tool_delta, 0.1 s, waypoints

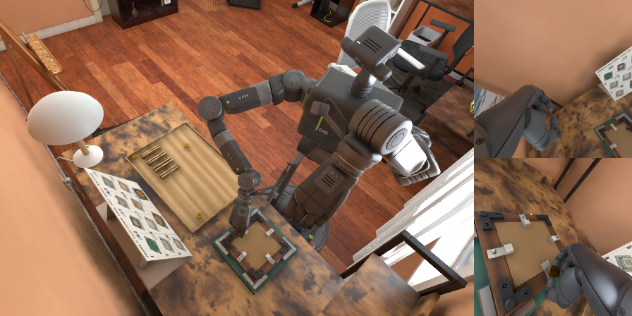R 114 1091 451, 0 100 -1, -23 0 -97, 10, tips 17 29 106, 18 64 108, 7 44 65, -10 42 58, -21 41 52. L 174 524 259, 0 100 0, 75 0 66, 6, tips 17 -32 106, 18 -62 108, 6 -43 74, -10 -41 66, -22 -39 59. Base. Camera 1145, 7 81 59, 100 -8 0

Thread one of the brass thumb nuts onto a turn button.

R498498500499500501496t500501499i501495498m500501501r500499501l500500500 L501500500500500500501t500500501i500500500m500500500r500499500l500500500 B500500501
